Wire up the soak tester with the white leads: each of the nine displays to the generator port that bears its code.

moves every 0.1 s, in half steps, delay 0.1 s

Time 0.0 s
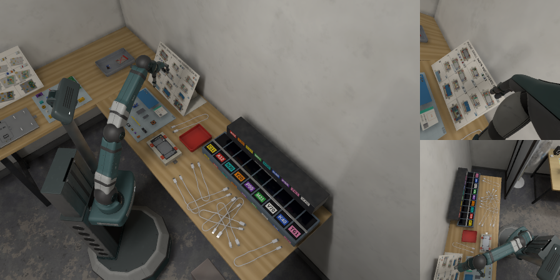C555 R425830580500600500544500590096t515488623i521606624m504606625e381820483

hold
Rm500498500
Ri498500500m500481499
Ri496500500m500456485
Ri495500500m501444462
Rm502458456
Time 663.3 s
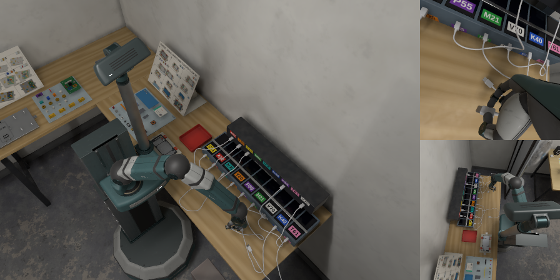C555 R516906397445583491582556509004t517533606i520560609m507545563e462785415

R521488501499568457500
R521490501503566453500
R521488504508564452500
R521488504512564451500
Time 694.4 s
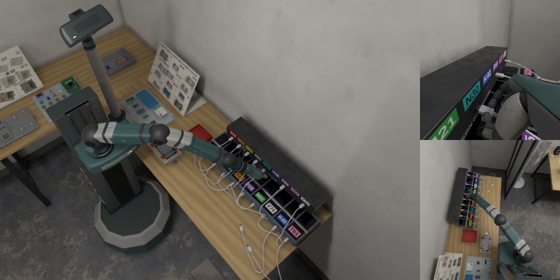C555 R560897471548576543567500426005t519532607i519559608m506546562e435819478

R504502502
R503502500
R501498502t501510494i502489494
R500496503t501512493i502488493
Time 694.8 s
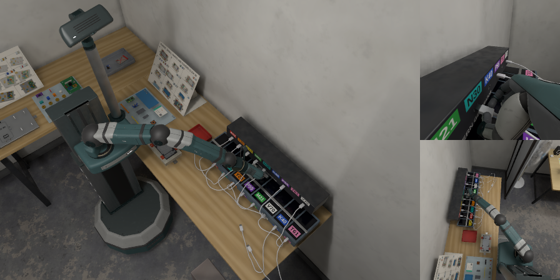C555 R560897471548577543567500426005t519533607i519559608m506546562e435820478

R501498504t501514492i502486492
R504502505t501516491i502484490
Rt501518490i502483489
Rt502515492i500484490
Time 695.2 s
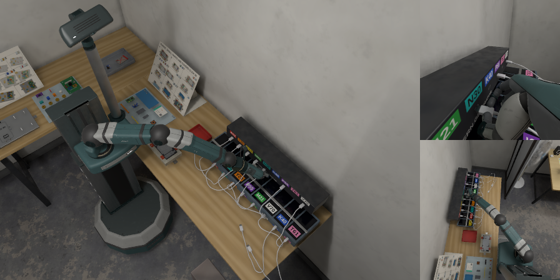C555 R561897471548576543567500426004t518533606i522559608m506546562e436820478

Rt503517490i501482488
Rt504518490
hold
Rt504518489
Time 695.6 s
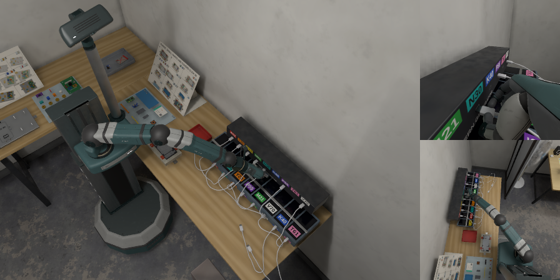C555 R561897471548576543567500426004t517533606i519559609m506546562e436820478

hold
R500500500
R497500497
R493500495
R492500494t503517491i503483489
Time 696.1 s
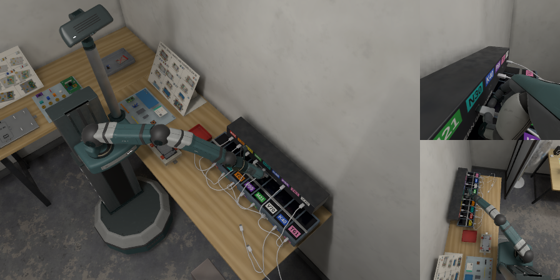C555 R560897471548576543567500426004t517533607i519559609m506546562e435820478

R492498494t502513493i502486492
R495498494t502508495i502490494m500500499
R496498495500500500500t502508496
Ri498491494
